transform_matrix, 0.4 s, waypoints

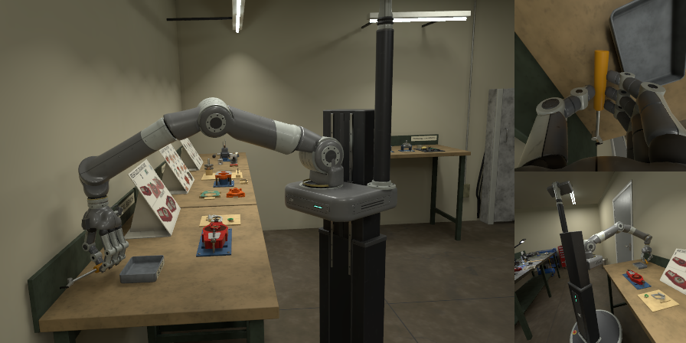R 718 -285 938, 0 4 -100, -53 85 3, 15, tips 0 -21 175, 30 17 178, 0 18 178, -30 18 178. Base. Camera 1044 966 1419, -59 -79 -17, -80 60 -3
matrix: -0.851 -0.525 -0.003 0.718 -0.525 0.850 0.038 -0.285 -0.017 0.034 -0.999 0.938; gripper: 0.015; thumb: 0.000 -0.021 0.175; index: 0.030 0.017 0.178; middle: 0.000 0.018 0.178; ring: -0.030 0.018 0.178
base: 0.000 0.000 0.000

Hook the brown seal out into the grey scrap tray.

matrix: -0.967 -0.248 0.063 0.600 -0.206 0.899 0.387 -0.303 -0.152 0.361 -0.920 0.989; gripper: 0.000; thumb: 0.000 0.006 0.162; index: 0.030 0.002 0.172; middle: 0.000 0.002 0.172; ring: -0.030 0.002 0.172
